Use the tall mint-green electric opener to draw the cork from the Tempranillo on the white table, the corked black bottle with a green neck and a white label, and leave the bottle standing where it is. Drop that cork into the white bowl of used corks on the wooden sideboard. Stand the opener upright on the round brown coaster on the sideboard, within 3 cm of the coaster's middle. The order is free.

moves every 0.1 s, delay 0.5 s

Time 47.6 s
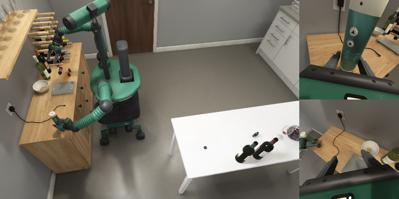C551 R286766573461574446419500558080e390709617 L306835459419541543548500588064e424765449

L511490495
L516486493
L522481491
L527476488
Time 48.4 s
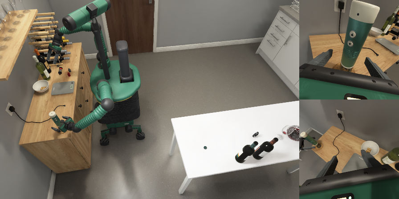C551 R286766573461574446419500558080e390709617 L311831456419541543547500588110e427762451

L517483492
L511488495
hold
L502497500
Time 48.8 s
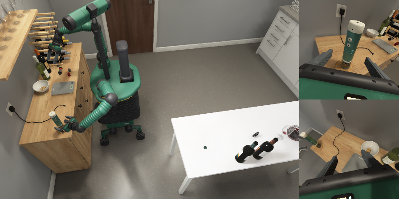C551 R286766573461574446419500558080e390709617 L324820450419541543547500588110e435754458

hold
hold
hold
hold
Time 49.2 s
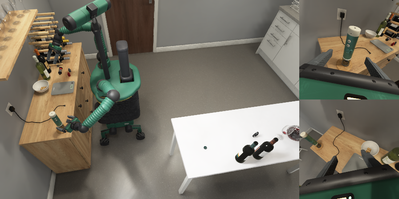C551 R286766573461574446419500558080e390709617 L330814446419541543547500588110e438750462

hold
L500499501
hold
hold
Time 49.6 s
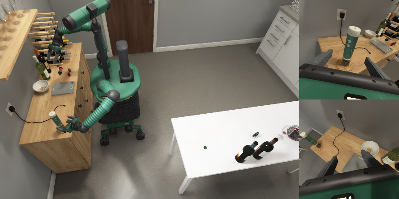C551 R286766573461574446419500558080e390709617 L330814446419540543548500588110e438750462

hold
hold
hold
hold
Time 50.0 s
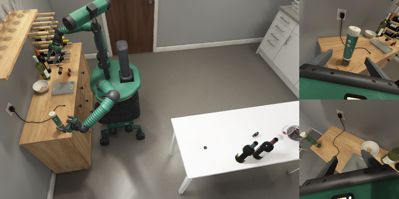C551 R286766573461574446419500558080e390709617 L330814446419540543548500588110e438750461

done
